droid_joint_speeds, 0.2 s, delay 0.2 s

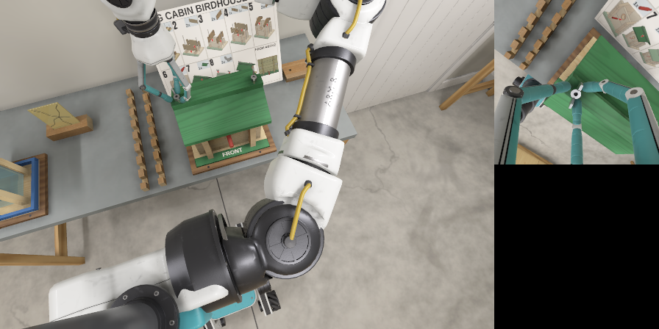R joints 109 41 -90 104 -74 98 -34, 452 -102 249, 0 1 -100, 14 -99 -1, 21, tips 0 -17 200, 13 8 200, -15 9 200. Torso joints 363. Base. Camera 4 -156 792, 35 -9 -93, -33 -94 -3

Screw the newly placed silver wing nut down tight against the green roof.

[0.00, 0.00, 0.00, 0.00, 0.00, 0.00, 0.00, 0.66, 0.000, -0.019, 0.000, 0.023, 0.012, 0.000, -0.011, 0.009, 0.000, 0.000, 0.000, 0.000, 0.00]
